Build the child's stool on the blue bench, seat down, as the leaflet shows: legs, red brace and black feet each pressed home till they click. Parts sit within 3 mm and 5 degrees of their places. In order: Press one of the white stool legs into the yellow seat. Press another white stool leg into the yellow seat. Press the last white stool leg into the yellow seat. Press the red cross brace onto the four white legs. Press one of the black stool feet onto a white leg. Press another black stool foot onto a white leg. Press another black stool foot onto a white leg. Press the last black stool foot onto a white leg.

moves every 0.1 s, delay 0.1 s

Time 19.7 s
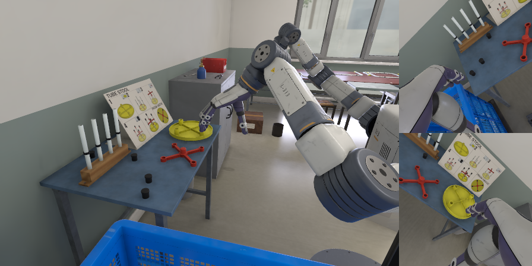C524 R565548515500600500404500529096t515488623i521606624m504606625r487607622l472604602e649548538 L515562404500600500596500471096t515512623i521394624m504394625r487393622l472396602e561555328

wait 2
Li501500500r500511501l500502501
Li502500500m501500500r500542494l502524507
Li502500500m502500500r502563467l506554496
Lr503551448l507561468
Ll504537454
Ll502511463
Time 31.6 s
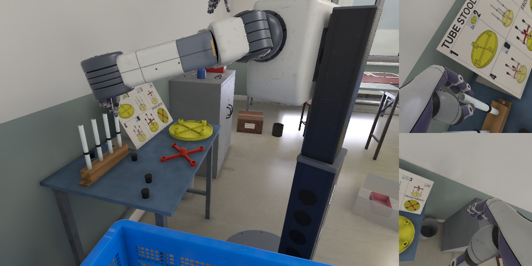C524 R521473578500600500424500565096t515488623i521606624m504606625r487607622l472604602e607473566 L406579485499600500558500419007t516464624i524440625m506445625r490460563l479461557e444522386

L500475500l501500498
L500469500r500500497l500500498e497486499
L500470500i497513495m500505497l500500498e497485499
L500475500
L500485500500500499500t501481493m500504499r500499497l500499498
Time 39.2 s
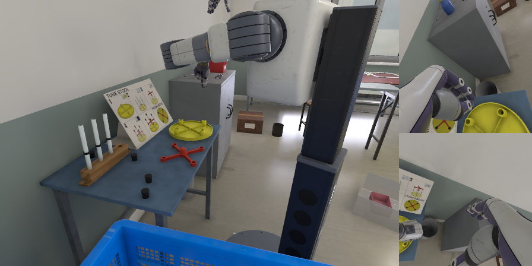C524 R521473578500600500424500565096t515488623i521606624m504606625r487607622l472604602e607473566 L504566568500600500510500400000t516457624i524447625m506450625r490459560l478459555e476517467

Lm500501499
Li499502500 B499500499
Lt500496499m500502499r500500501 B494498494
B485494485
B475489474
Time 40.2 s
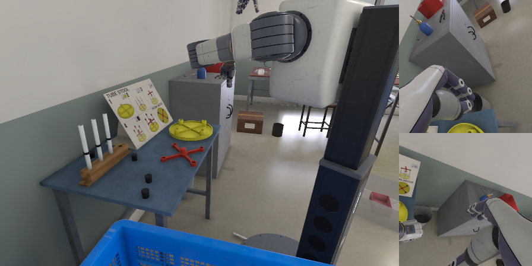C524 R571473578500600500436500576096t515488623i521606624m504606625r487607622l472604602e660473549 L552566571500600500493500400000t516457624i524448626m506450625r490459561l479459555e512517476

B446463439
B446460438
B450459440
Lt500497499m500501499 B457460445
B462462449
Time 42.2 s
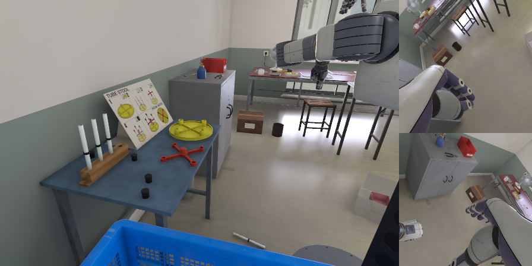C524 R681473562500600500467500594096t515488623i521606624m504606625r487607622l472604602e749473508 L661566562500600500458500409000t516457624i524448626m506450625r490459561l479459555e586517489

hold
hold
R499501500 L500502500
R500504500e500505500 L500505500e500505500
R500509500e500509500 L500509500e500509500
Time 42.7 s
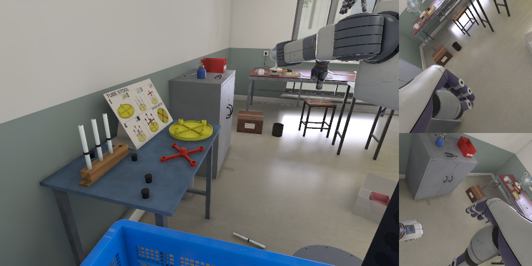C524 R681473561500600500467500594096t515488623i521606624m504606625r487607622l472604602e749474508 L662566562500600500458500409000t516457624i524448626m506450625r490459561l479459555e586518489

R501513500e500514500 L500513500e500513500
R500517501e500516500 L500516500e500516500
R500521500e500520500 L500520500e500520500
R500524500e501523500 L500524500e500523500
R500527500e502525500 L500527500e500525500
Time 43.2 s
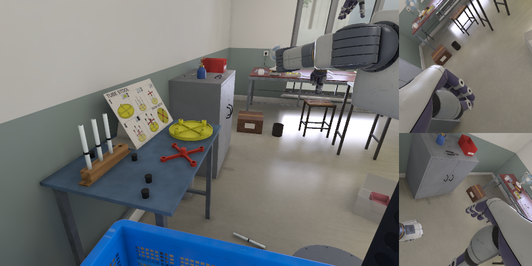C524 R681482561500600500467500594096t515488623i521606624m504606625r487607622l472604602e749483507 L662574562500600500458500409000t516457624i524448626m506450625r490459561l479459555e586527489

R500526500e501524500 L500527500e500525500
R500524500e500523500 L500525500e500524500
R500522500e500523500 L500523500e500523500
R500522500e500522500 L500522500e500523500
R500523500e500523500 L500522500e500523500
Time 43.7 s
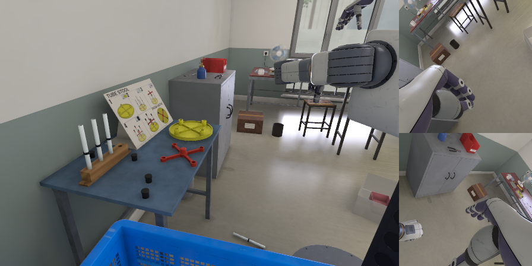C524 R681494562500600500467500594096t515488623i521606624m504606625r487607622l472604602e749495507 L662587562500600500458500409000t516457624i524448626m506450625r490459561l479459555e586539489

R500523500e500523500 L500523500e500523500
R500524500e500523500 L500523500e500523500
R500522500e500522500 L500522500e500522500
R500521500e500522500 L500521500e500522500
R500522500e500522500 L500522500e500522500
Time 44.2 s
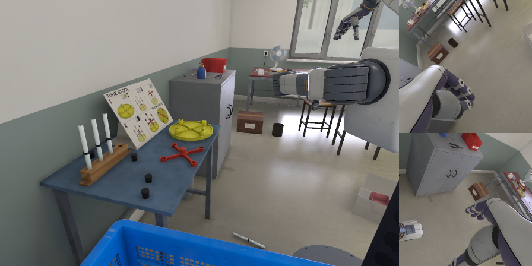C524 R681506562500600500467500594096t515488623i521606624m504606625r487607622l472604602e749506507 L662598562500600500458500409000t516457624i524448626m506450625r490459561l479459555e586550489

R500523500e500523500 L500523500e500523500
R500522500e500523500 L500523500e500522500
R500521500e499522500 L500522500e500522500
R500523500e500522500 L500522500e500523500
R500523500e500523500 L500522500e500523500
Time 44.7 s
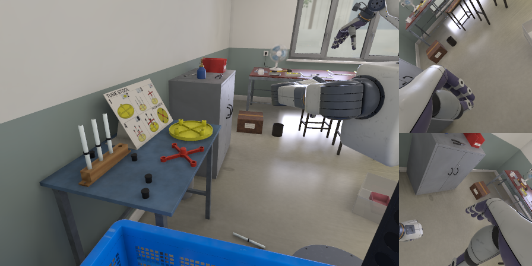C524 R681516562500600500467500594096t515488623i521606624m504606625r487607622l472604602e749517507 L662609562500600500458500409000t516457624i524448626m506450625r490459561l479459555e586561489

R500524500e500524500 L500524500e500523500
R500524500e500524500 L500524500e500524500
R500523500e500523500 L500524500e500524500
R500523500e500523500 L500523500e500523500
R500523500e500523500 L500523500e500523500
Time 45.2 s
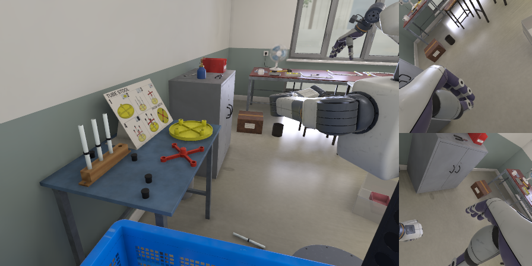C524 R681528562500600500467500594096t515488623i521606624m504606625r487607622l472604602e749529507 L662621562500600500458500409000t516457624i524448626m506450625r490459561l479459555e586573489

R500523500e500523500 L500523500e500523500
R500523500e500523500 L500523500e500523500
R500522500e500523500 L500523500e500523500
R500523500e500523500 L500523500e500523500
R500523500e500523500 L500523500e500523500
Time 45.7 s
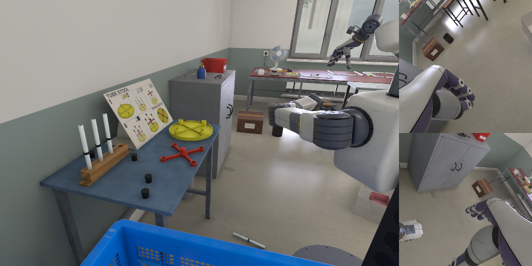C524 R681540562500600500467500594096t515488623i521606624m504606625r487607622l472604602e749540507 L662633562500600500458500409000t516457624i524448626m506450625r490459561l479459555e586584489

R500522500e500523500 L500522500e500522500
R500522500e500522500 L500522500e500522500
R500521500e500521500 L500521500e500521500
R500522500e500521500 L500521500e500522500
R500520500e499521500 L500520500e500521500
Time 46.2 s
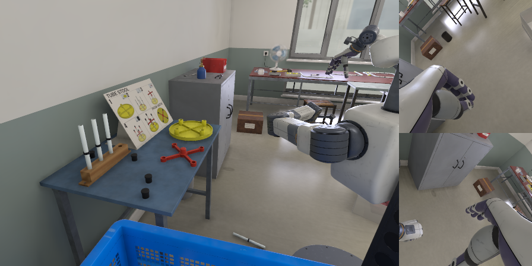C524 R681551562500600500467500594096t515488623i521606624m504606625r487607622l472604602e749551507 L662643562500600500458500409000t516457624i524448626m506450625r490459561l479459555e586595489

R500518500e498520500 L500518500e499520501
R500513500e498516500 L500513500e499516501
R500509499e499511500 L499509500
R500505500 L500504500
L500502500
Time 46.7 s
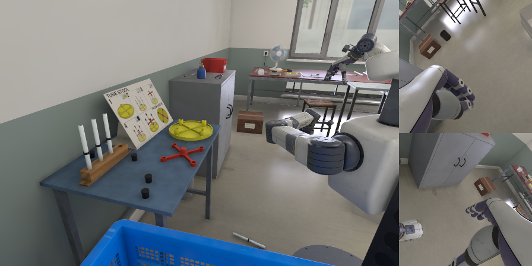C524 R681557561500600500467500594096t515488623i521606624m504606625r487607622l472604602e749558507 L662650562500600500458500409000t516457624i524448626m506450625r490459561l479459555e586602489

R500501500
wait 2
R500501500
R500503500 L500503500
R500506500e500507500 L500506500e500506500
R500510500e499511500 L500510500e500511500
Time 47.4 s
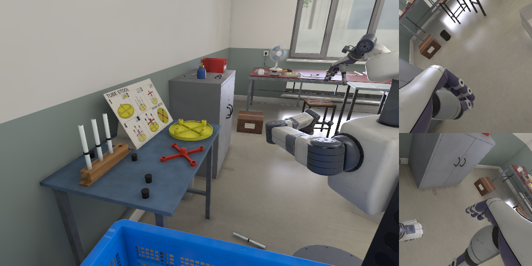C524 R681558561500600500467500594096t515488623i521606624m504606625r487607622l472604602e749559507 L662651562500600500458500409000t516457624i524448626m506450625r490459561l479459555e586603489

R500514501e499515500 L500514500e500515500
R500517501e500518500 L500517500e500517500
R500522500e500521500 L500522500e500521500
R500526500e501525500 L500526500e500524500
R500529500e502526500 L500529500e501527499
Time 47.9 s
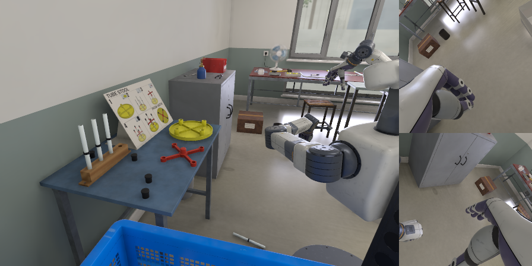C524 R681567561500600500467500594096t515488623i521606624m504606625r487607622l472604602e749568507 L662660562500600500458500409000t516457624i524448626m506450625r490459561l479459555e586612489

R500525500e502523500 L500525500e501524499
R500521499e501520500 L500521500e500521500
R500519500e500520500 L500519500e500519500
R500520500e499520500 L500520500e500519500
R500521500e500521500 L500522500e500521500
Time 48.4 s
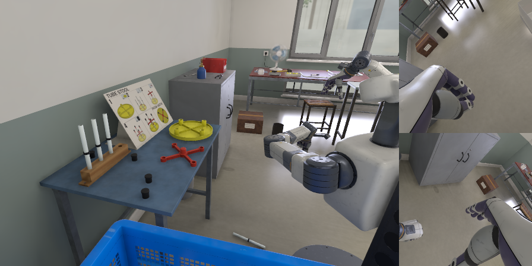C524 R681579561500600500467500594096t515488623i521606624m504606625r487607622l472604602e749579508 L662671562500600500458500409000t516457624i524448626m506450625r490459561l479459555e586623489

R500521500e500521500 L500521500e500521500
R500520500e500520500 L500520500e500521500
R500520500e500520500 L500520500e500520500
R500521500e500520500 L500521500e500521500
R500521500e500521500 L500521500e500521500
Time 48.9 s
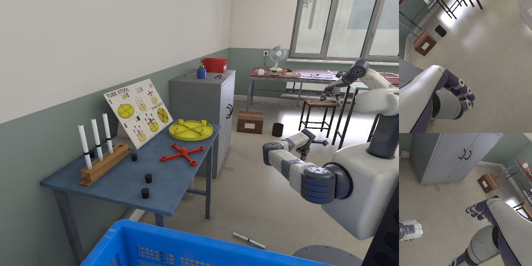C524 R681589561500600500467500594096t515488623i521606624m504606625r487607622l472604602e749589507 L662682562500600500458500409000t516457624i524448626m506450625r490459561l479459555e586633489

R500521500e500521500 L500521500e500521500
R500521500e500521500 L500521500e500521500
R500521500e500521500 L500521500e500521500
R500522500e500521500 L500522500e500521500
R500522500e500521500 L500522500e500521500
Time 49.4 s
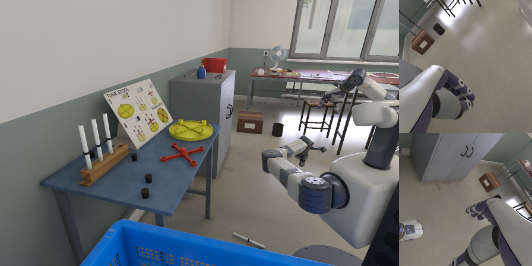C524 R681599561500600500467500594096t515488623i521606624m504606625r487607622l472604602e750600507 L662692562500600500458500409000t516457624i524448626m506450625r490459561l479459555e586644489

R500519500e499520500 L500519500e500520500
R500521500e500521500 L500521500e500521500
R500521500e500522500 L500522500e500522500
R500522500e500522500 L500522500e500522500
R500521500e499521500 L500520500e500521500
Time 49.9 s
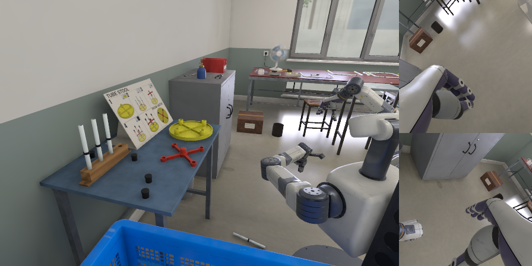C524 R681610562500600500467500594096t515488623i521606624m504606625r487607622l472604602e749610507 L662703562500600500458500409000t516457624i524448626m506450625r490459561l479459555e586654489

R500522500e500522500 L500521500e500522500
R500521500e500521500 L500521500e500521500
R500522500e500521500 L500522500e500522500
R500522500e500522500 L500522500e500522500
R500522500e500522500 L500522500e500522500
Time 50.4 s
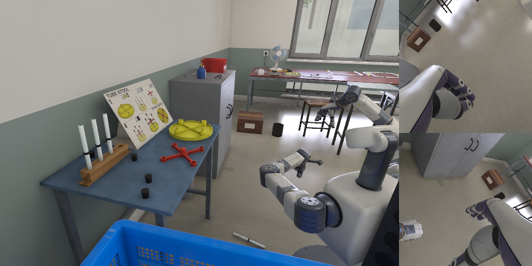C524 R681621562500600500467500594096t515488623i521606624m504606625r487607622l472604602e750621507 L662713562500600500458500409000t516457624i524448626m506450625r490459561l479459555e586665489

R500521500e499521500 L500521500e500521500
R500522500e500523500 L500523500e500522500
R500522500e500523500 L500523500e500523500
R500523500e500523500 L500523500e500523500
R500523500e500523500 L500522500e500523500
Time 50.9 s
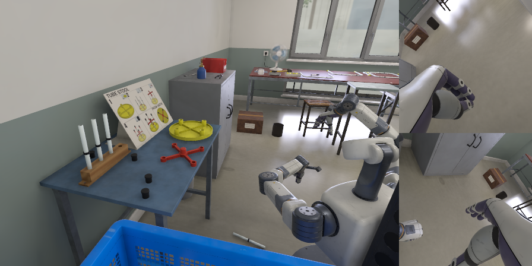C524 R681632562500600500467500594096t515488623i521606624m504606625r487607622l472604602e749632507 L662725562500600500458500409000t516457624i524448626m506450625r490459561l479459555e586676489

R500522500e500523500 L500522500e500522500
R500520500e499521500 L500520500e500521500
R500516500e498519500 L500516500e499519501
R500511500e498514500 L500511500e499514500
R500507500e499508500 L500507500
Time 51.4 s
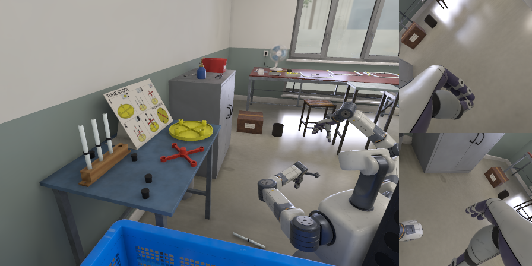C524 R681641562500600500467500594096t515488623i521606624m504606625r487607622l472604602e749642507 L662734562500600500458500409000t516457624i524448626m506450625r490459561l479459555e586686489

L500503500
hold
hold
hold
R500501500 Li500501499
Lt499503500i500494501m500503498
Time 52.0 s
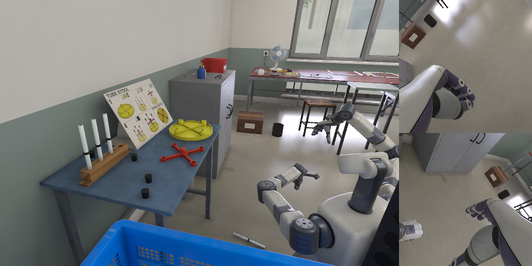C524 R681642561500600500467500594096t515488623i521606624m504606625r487607622l472604602e749643507 L662735562500600500458500409000t516457624i524448626m506450625r490459561l479459555e586687489

Lt499520504i501478504m499511484
Lt499530504i497466503m499513465r500500502l500501501
Lt498544499i493457497m500505457l501502503
Lt501535496m501496468
Li494481495r500500502l501501503
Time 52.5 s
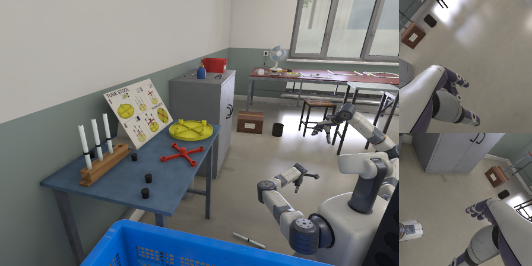C524 R681642561500600500467500594096t515488623i521606624m504606625r487607622l472604602e749643507 L662735562500600500458500409054t514500626i518402626m505460580r490459563l479461557e586687489

Lt501512497m501497495l500500502
Lr500500502
hold
L499501500t499491501i499505502r500501502
L492505497t500485501i500512502
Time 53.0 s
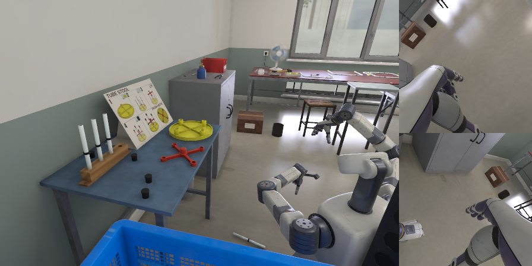C524 R681642561500600500467500594096t515488623i521606624m504606625r487607622l472604602e749643507 L662735562500600500458500409069t515510624i515395624m506457575r490459565l479461559e586687489

L483510493t500486500
L472516489t500489500i500512500
L464521486500501500500t500488500i500510500
L458525484t500486500i500511500
L455527482499502500500t500489500i500511500e456513482
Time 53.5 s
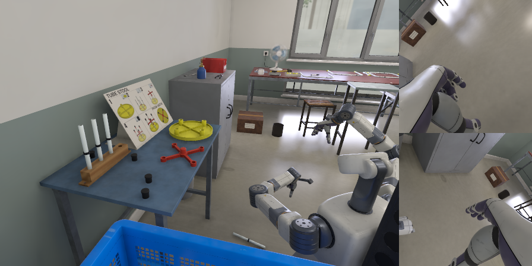C524 R681642561500600500467500594096t515488623i521606624m504606625r487607622l472604602e749643507 L648743557500600501457500410037t515487624i515415626m506457575r490460566l479461559e571692484

L453528481t500497500i500511500e456512479
L452528481500502500500t500498500i500505500e457511477
L453528481500502500500i500504500e460511475
L454528482499502500500t500500499i500503500m500500499
R500500500 L453528482499502500500t500493499i500511498m500500498r500500498l500499499
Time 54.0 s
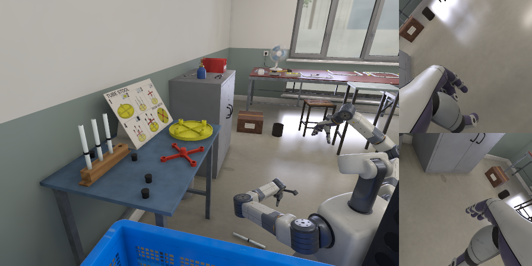C524 R681642561500600500467500594096t515488623i521606624m504606625r487607622l472604602e749643507 L624757547500600500455500411026t515482624i515425626m506457575r490460566l479461559e550698473

L454528482500502500500t500499500i499500500m500499500r499500500l500500501
L453528481500502500500i500498500m500500501l500500501
L454527481500502500500m500500501r500500501e472503472
L453527482500502500500
L453527482500502500500i500499500
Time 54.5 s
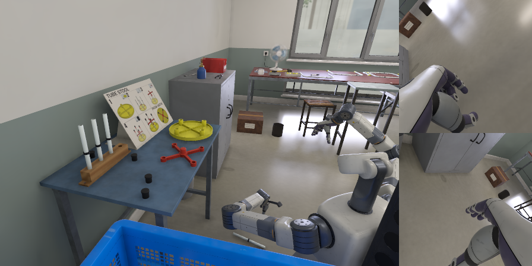C524 R681643561500600500467500594096t515488623i521606624m504606625r487607622l472604602e749643507 L602770538500600501452500413024t515481624i515426625m506457574r490460566l479461560e535701458

L453528481499502500500
L453528481
L453528481500501500500
L454527482500501500500
L458524484e488497481
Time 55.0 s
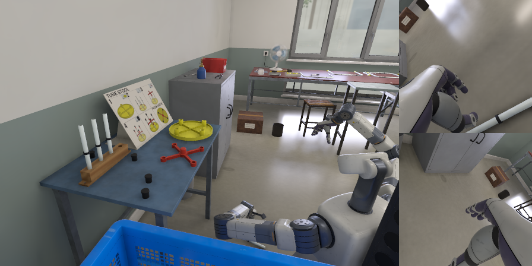C524 R681643561500600500467500594096t515488623i521606624m504606625r487607622l472604602e749643507 L578784529500600500449500414025t515481624i515426625m506457574r490460566l479461560e526702445

L464521486e491497486
L474515490
L483510494
L491505497
hold
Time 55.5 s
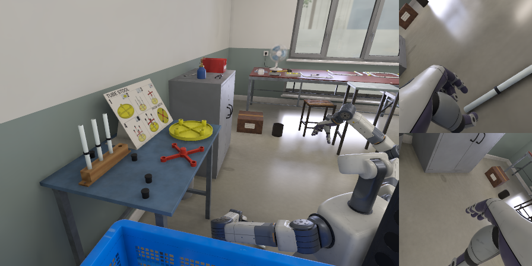C524 R681643561500600500467500594096t515488623i521606624m504606625r487607622l472604602e749643507 L566791524500600500449500414025t515481624i515426625m506457574r490460566l479461560e523702440

hold
hold
L499508507
L496516514
L494525521
L492528524500499499500
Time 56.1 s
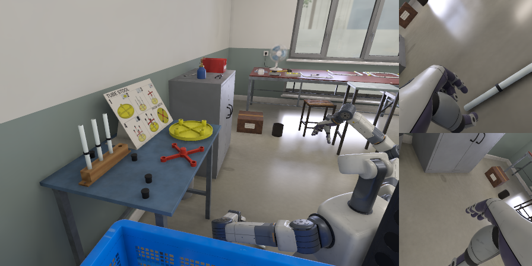C524 R681643562500600500467500594096t515488623i521606624m504606625r487607622l472604602e749643507 L565795528500600500449500414025t515481624i515426625m506457574r490460566l479461560e527705444

L494526520
L495520512
L497510506
hold
hold
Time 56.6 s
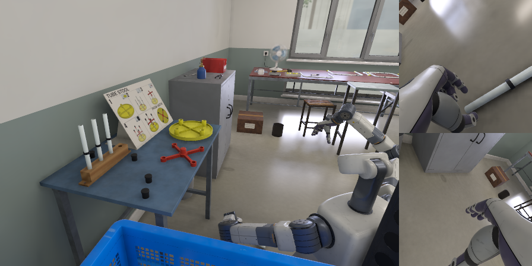C524 R681643562500600500467500594096t515488623i521606624m504606625r487607622l472604602e749643507 L563805535501600500450500413025t515481624i515426625m506457574r490460566l479461560e534713448

hold
L499510500t500495500i500505500
L499520501
L500522500i500505500
L500514500t500496500i500505500
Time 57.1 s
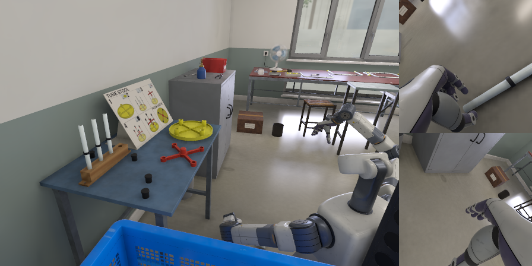C524 R681643562500600500467500594096t515488623i521606624m504606625r487607622l472604602e749643507 L562810535501600500450500413018t515477624i515430625m506457574r490460566l479461560e538717448

L499507499i500505500
Lt500496500i500505500
L500501500t500496500i500505500
Lt500496500i500505500
Lt499496500i500506500
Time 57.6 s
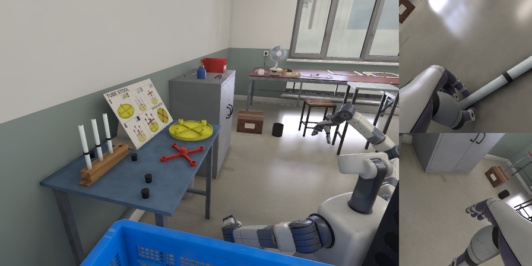C524 R681643561500600500467500594096t515488623i521606624m504606625r487607622l472604602e749643507 L562812535500600500450500413010t515472624i516437626m506457574r490460566l479461560e539719448

Lt499496500i500506500
Lt500496500i501506500
Lt500498499i500503499
Lt501494498i501507497m500500498r500499498l500499498
Lm500500497r500500497l501500497
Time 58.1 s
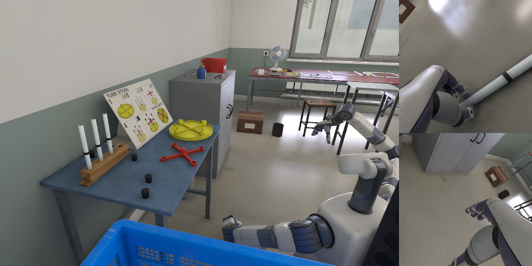C524 R681643561500600500467500594096t515488623i521606624m504606625r487607622l472604602e749643507 L562812535500600500450500413005t515469624i516442626m506457574r490460566l479461560e539718448

Lt501492498i501507498m500500497l501500497
Lm500500497r500500497l501500497
Lm500500497r500500497
Lm500500497r500500497l500500498
hold
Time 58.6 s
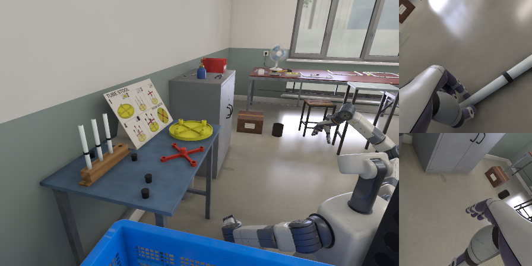C524 R681643561500600500467500594096t515488623i521606624m504606625r487607622l472604602e749643507 L562812535500600500450500413004t515469624i516442626m507456570r490460561l479461555e539718448

L500498500m500500497r500499498l500499498
L500496500
L500492500
L501487500m500499499r499499499l500499499
L502480500e488482501
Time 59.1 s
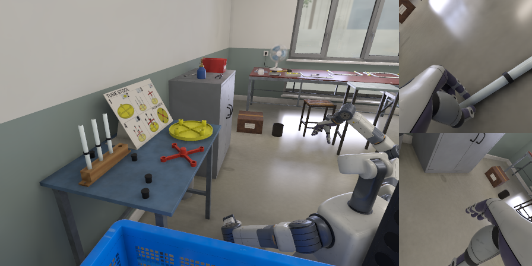C524 R681643562500600500467500594096t515488623i521606624m504606625r487607622l472604602e749643507 L562810535500600500450500413005t515469624i516442626m507456566r491459559l479460553e537716448

L503474499
L505469497
L508465495
L511463494
L514462493
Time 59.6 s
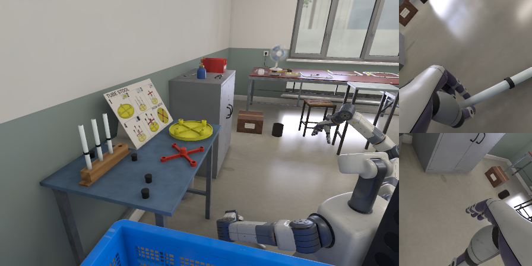C524 R681643562500600500467500594096t515488623i521606624m504606625r487607622l472604602e749643507 L565796533500600500450500413005t515469624i516442626m507455566r490458559l478459553e528705447

L517464491
L519466490e488480494
L521468488e491483497
L523471487
L525473486
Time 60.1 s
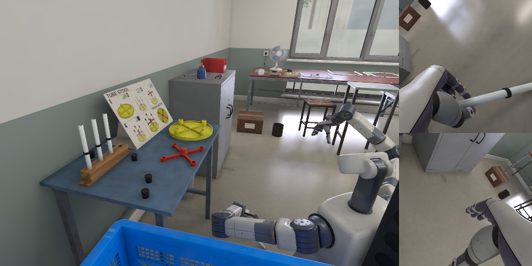C524 R681643562500600500467500594096t515488623i521606624m504606625r487607622l472604602e749643507 L574779529500600500450500413005t515468624i516442626m507455566r490458559l478459553e523696444

L528475486
L529478485
L530480484
L532483482
L533486482
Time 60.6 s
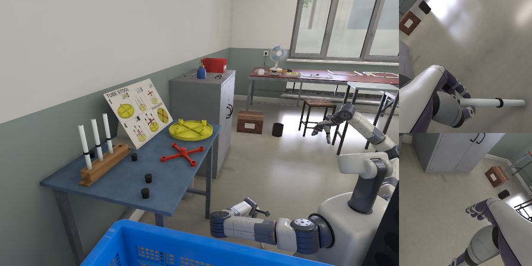C524 R681643561500600500467500594096t515488623i521606624m504606625r487607622l472604602e749643507 L588768521500600500450500413005t515468624i516442626m507455566r490458559l478459553e522695442

L534489482
L535492482
L530490484
L521482488e503496508
L511472493
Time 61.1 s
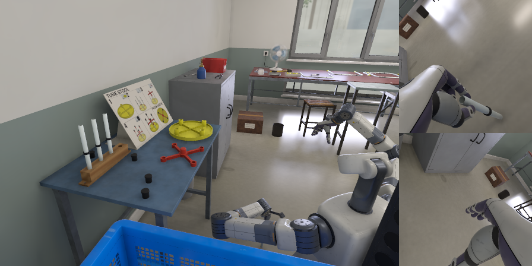C524 R681643562500600500467500594096t515488623i521606624m504606625r487607622l472604602e749643507 L604762512501600500450500413004t515468624i516443626m507455566r490458559l478459553e524697445

L504465498
L501461500
L500460500
L500460500
L501460500
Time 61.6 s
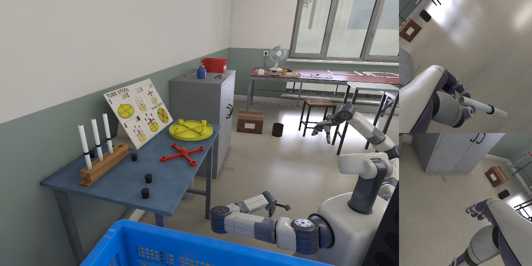C524 R681643561500600500467500594096t515488623i521606624m504606625r487607622l472604602e749643507 L605744511501600500450500413005t515468624i516442626m507455566r490458559l478459553e522688447

L500463500
L500467500e498479503
L500474500
L500480501
L500488500
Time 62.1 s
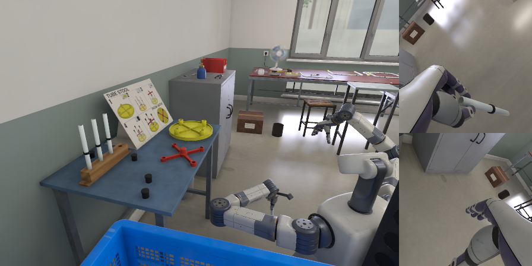C524 R681643561500600500467500594096t515488623i521606624m504606625r487607622l472604602e749643507 L605728511500600500450500413005t515468624i516442626m507455566r490458559l478459553e521680448

hold
hold
hold
R500499500 L500499500
R500497500e500497500 L500497500e500496501
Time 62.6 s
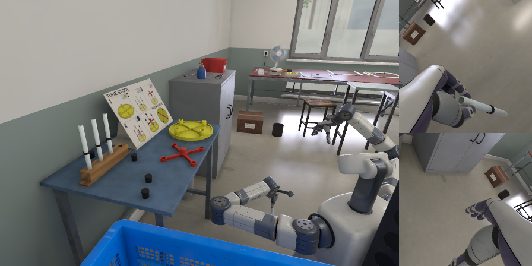C524 R681643562500600500467500594096t515488623i521606624m504606625r487607622l472604602e749643507 L605726511501600500450500414005t515468624i516442626m507455566r490458559l478459553e521679448

R500493500e500493500 L500493501e500492501
R500488500e500488500 L500488500e501488501
R500484500e500484500 L500484500e500485500
R500480500e500481500 L500481500e500482500
R500477500e499479501 L500477500e500479501
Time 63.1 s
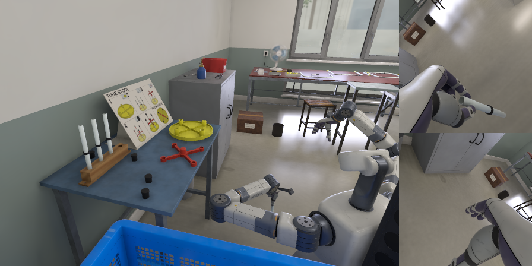C524 R681637562500600500467500594096t515488623i521606624m504606625r487607622l472604602e749636507 L606721511501600500450500414005t515468624i516442626m507455566r490458559l478459553e521673448

R500474500e498477501 L500474500e500476501
R500475500e499476500 L500474500e500476501
R500478499e500478500 L500477500e500478500
R500478500e500478500 L500478500e500478500
R500477500e500478500 L500478500e500478500
